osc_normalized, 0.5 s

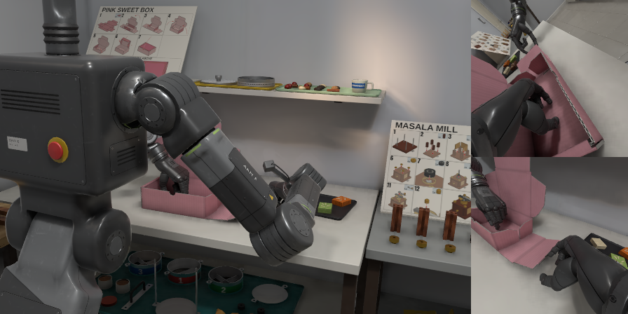R 456 -248 38, -4 54 -84, 92 36 19, 25, tips 15 21 124, 15 79 126, 6 43 74, -10 40 66, -21 39 59. L 464 40 17, 4 1 -100, -3 100 1, 19, tips 15 -21 124, 16 -66 124, 6 -44 73, -10 -40 65, -21 -40 58. Base. Camera -727 -688 536, 88 39 -26, 41 -91 2

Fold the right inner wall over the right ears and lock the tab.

[0.025, 0.126, 0.187, 0.068, -0.328, 0.406, 0.53, 0.000, 0.000, 0.000, -0.002, -0.038, -0.002, 0.000, 0.000, 0.000, 0.000, 0.000, 0.000, 0.000, 0.000, 0.000, 0.000, 0.000, 0.000, 0.000, 0.000, 0.000, 0.57, 0.000, 0.000, 0.000, 0.000, 0.000, 0.000, 0.000, 0.000, 0.000, 0.000, 0.000, 0.000, 0.000, 0.000, 0.000, 0.000, 0.000, 0.000]
